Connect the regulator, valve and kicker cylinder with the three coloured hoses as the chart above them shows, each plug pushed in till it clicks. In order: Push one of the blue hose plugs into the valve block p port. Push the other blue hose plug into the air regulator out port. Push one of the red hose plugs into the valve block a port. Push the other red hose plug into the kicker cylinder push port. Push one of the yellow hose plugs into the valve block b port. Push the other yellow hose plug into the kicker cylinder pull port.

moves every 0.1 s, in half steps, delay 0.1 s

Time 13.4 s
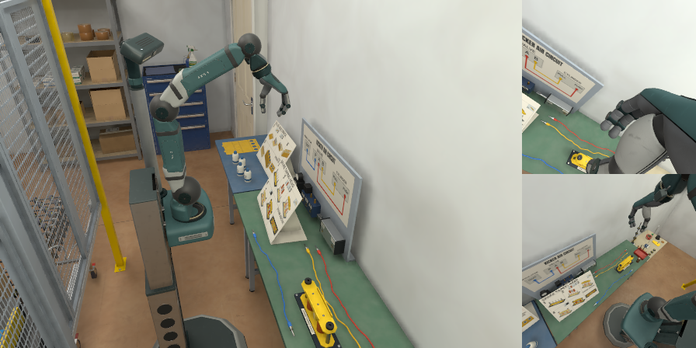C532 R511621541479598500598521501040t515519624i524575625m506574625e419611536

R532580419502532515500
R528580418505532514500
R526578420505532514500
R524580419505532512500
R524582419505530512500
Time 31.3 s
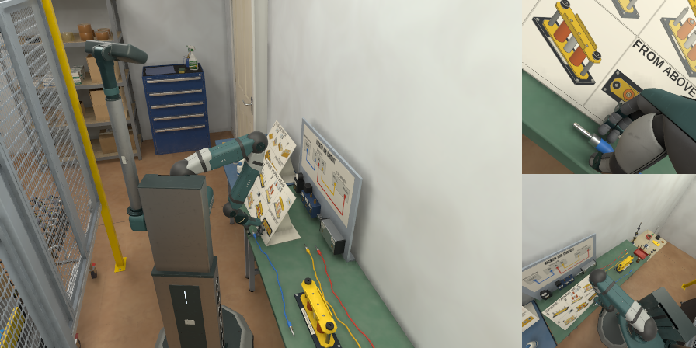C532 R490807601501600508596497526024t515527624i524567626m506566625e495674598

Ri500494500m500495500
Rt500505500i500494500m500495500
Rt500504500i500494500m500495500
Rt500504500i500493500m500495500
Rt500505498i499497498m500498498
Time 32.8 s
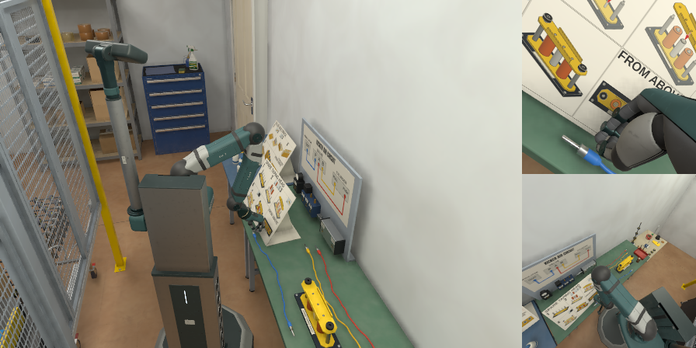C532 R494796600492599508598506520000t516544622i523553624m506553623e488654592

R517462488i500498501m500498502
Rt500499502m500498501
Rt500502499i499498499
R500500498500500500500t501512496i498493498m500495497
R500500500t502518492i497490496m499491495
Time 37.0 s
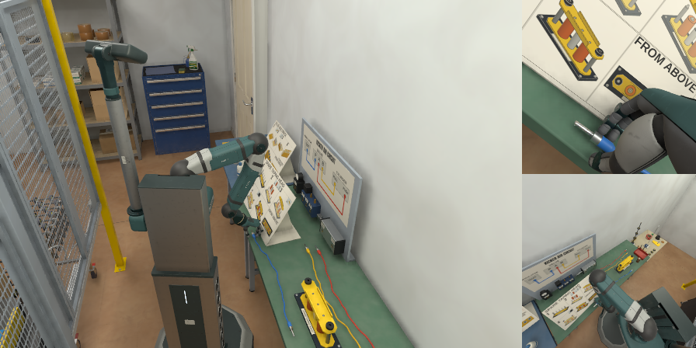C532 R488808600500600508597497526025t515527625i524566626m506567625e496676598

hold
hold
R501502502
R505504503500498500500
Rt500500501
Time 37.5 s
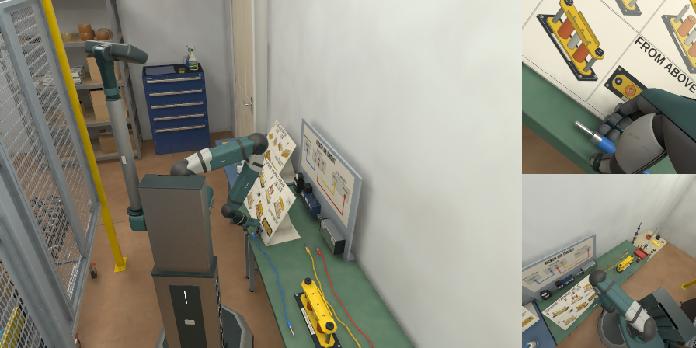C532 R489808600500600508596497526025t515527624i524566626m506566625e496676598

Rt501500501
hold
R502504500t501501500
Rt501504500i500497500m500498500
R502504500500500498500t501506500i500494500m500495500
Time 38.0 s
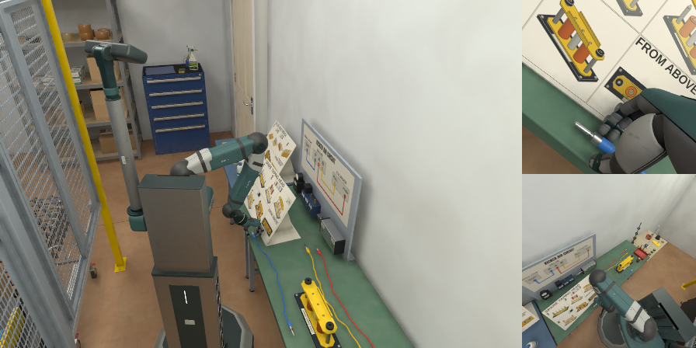C532 R489808601500600508596498527025t514526625i524566626m506566625e495675598

hold
Rt501507500i500494500m500495500
Rt501508499i500494500m500495500
Rt501509499i500494500m500495500
Rt501510499i500494500m500495500
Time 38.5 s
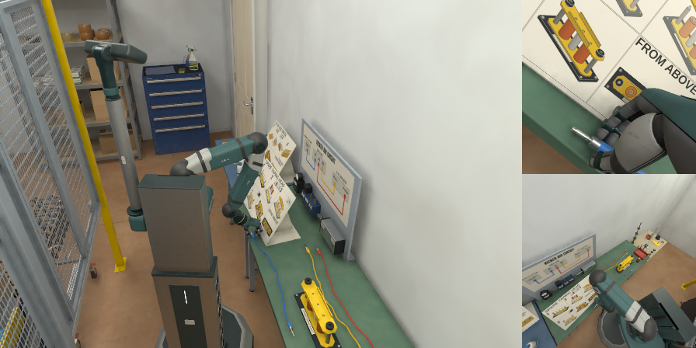C532 R489808601500600508596498527015t514528626i524557626m506559625e495675598

Rt501510499i500494500m500495500
Rt501508498i500498499m500499499
Rt502517495i498495497m500496497
Rt503526491i497492495m499492495
Rt504530489i497489495m499490495
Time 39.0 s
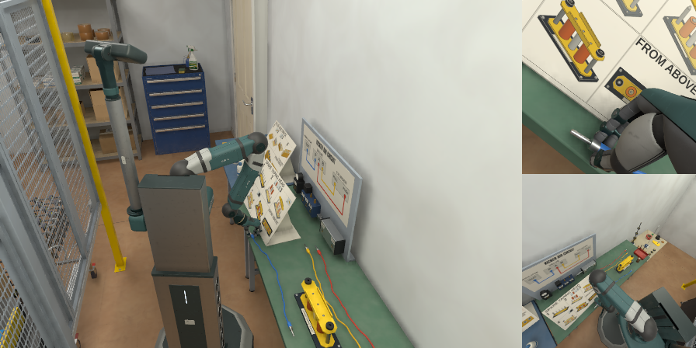C532 R489808601500600508596498527010t514530625i523554625m507556624e495675598

Rt503528490
R504500499500502502500
R506492499499502504500
R506478499500504510500t503526490
R508460500498508516500
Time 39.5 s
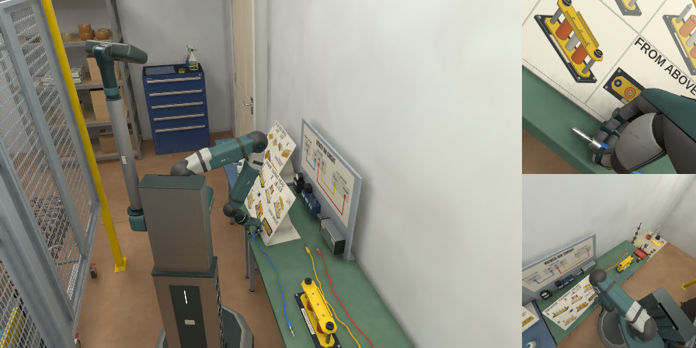C532 R490806601497600508597501525009t514532625i524555625m506556625e494671597

R516440496497510520500
R526422488497512522500
R538412478496514516500
R546412470496514507500
R554418464498512500500
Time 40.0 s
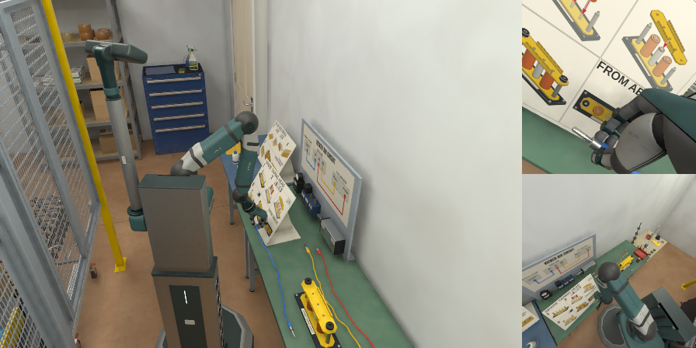C532 R497787597484598506598515514009t515532625i524555626m506557625e482643587

R559422459497510495500
R563426454498512493500
R564432450498512493500
R567438446498514493500
R570442443499516496500
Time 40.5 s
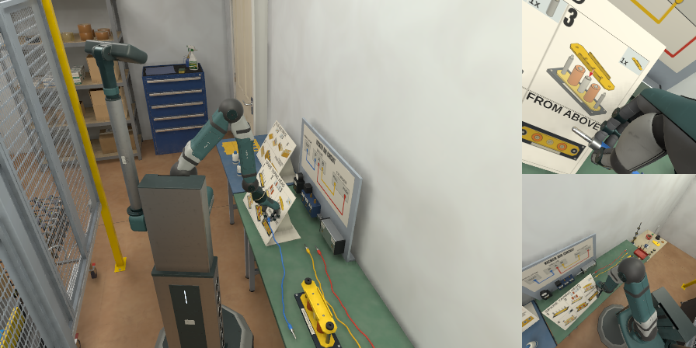C532 R513768586489599506599511503009t515532625i524555626m506557625e469628575

R575448444502520500500
R583458448504524507500
R590474469507524512500
R597490497510522517500
R594506527509518521500
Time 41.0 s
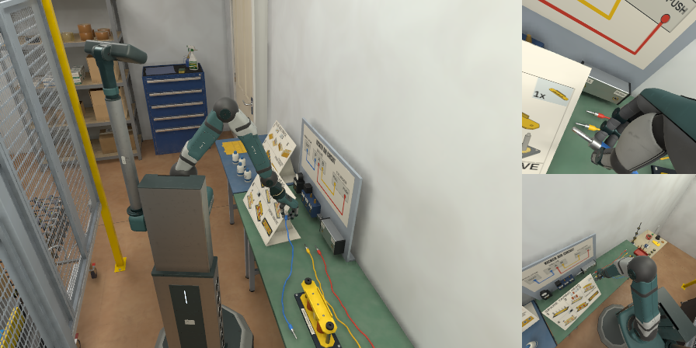C532 R535759578483598514597519484009t515532625i524555626m506557625e469628570

R585516550509514521500
R557516545507508514500
hold
R503500505
hold
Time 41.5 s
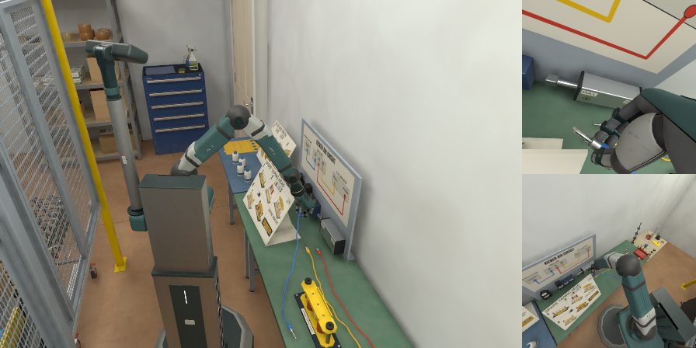C532 R547761586474595520593530479009t515532625i524555626m506557625e477635573

R500500500500500500500
R503502503
R521510530502502507500
R542522562505506514500
R545534583504506517500
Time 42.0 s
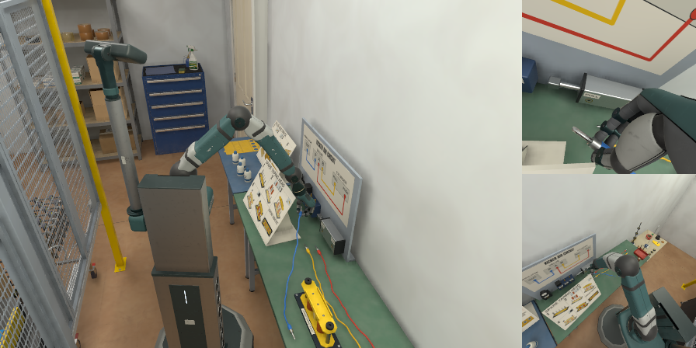C532 R551763592470593522591535478009t515532625i524555626m506557625e481639576

R535538591504504516500t502525491i497487495
R512536596503504511500
R491536597504502507500
R475534595505504503500
R467530593505506503500
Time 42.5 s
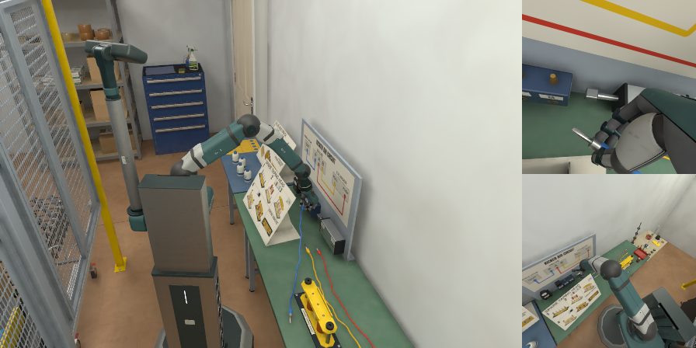C532 R553773616462589526586544476009t514532625i523555626m506557625e488651589

R461526593505510505500
R460522595507516506500
R464520596506524508500
R468516595505528512500
R475514593503532511500
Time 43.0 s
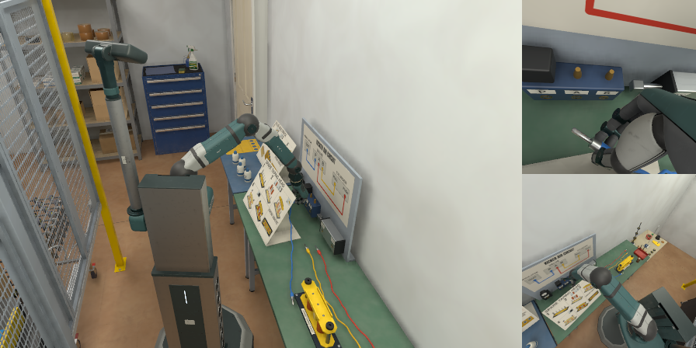C532 R543779641461584537578552465009t514532625i523554626m506557625e485656602

R479516585503536511500
R484516574502538511500
R489516563502538511500
R492518550500538508500
R495522536500538508500
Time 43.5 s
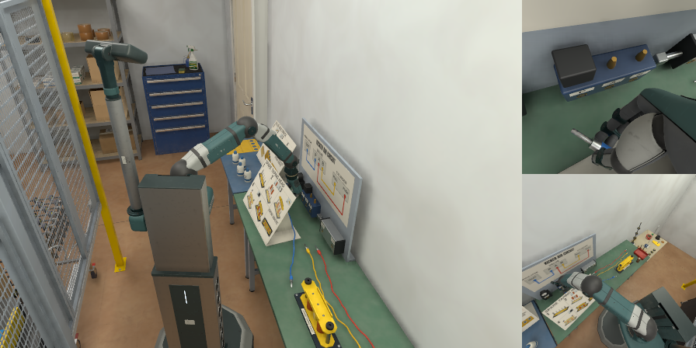C532 R540783660467580550557559443009t514532625i523554626m506557625e484663612

R499526520501538506500
R502530509501540506500
R505532497501538504500
R507534487501534502500
R509528482502530500500
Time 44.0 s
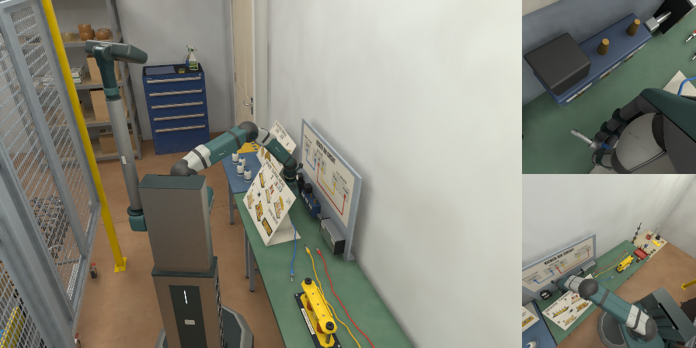C532 R541791662482579559532561428009t513532625i523554626m506557625e485670614

R507524481501524502500
R503518486500518502500
R502512490500512500500
R501508494
hold
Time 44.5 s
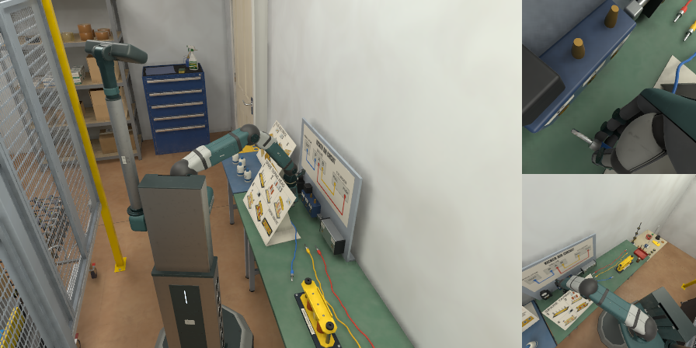C532 R542795659491578561521562424009t513532625i523554626m506557625e486673614

hold
hold
R504500499500506502500
R507500496499510504500
R509502496499512504500
R509502496500512502500
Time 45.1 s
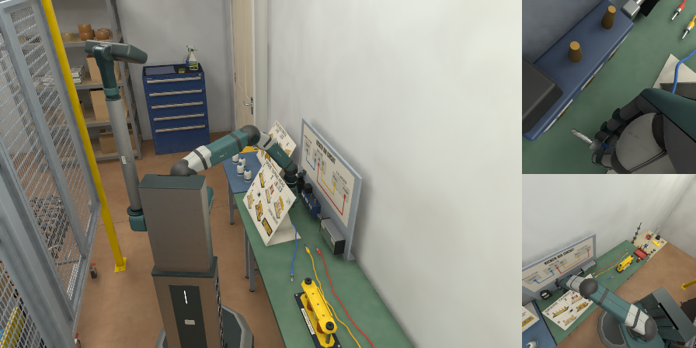C532 R543795658492579561516561423009t513532625i523554626m506557625e487674613

R504500499500508502500
R500500498
hold
hold
R508500502497502503500
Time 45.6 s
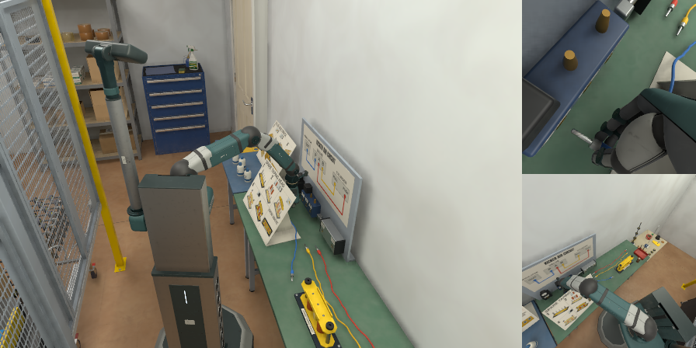C532 R544796658494579561512561422009t513532625i523554626m506557625e487675613

R516502504497502505500
R517502504
R514500503
R512498503
R512498503
